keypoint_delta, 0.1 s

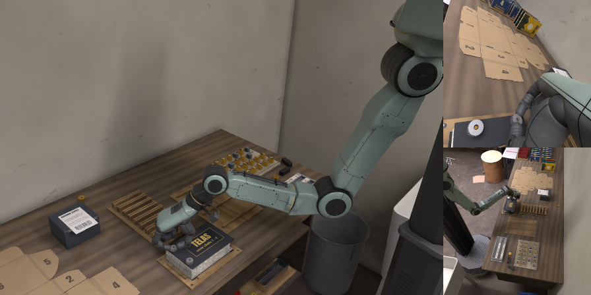R -117 848 906, 0 100 0, -99 0 -13, 5, tips 22 39 128, 24 71 131, 8 54 76, -13 51 67. Base. Camera 899, 2 48 88, 100 -3 0

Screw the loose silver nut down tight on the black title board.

R501500500495500494504500506t501508497i502490495m500500500r500500500 B500500500
